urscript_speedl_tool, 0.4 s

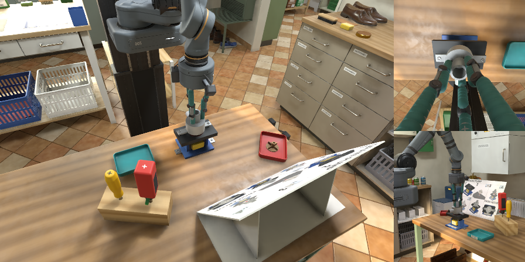R 5 482 563, 0 100 1, -37 1 -93, 31. Base. Camera 637, 1 70 71, 100 -2 0

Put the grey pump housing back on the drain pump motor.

speedl(in_tool([0.003, 0.000, 0.012, 0.00, 0.00, 0.00]), a=5)
rq_move(212)
set_base([0.000, 0.000, 0.000])
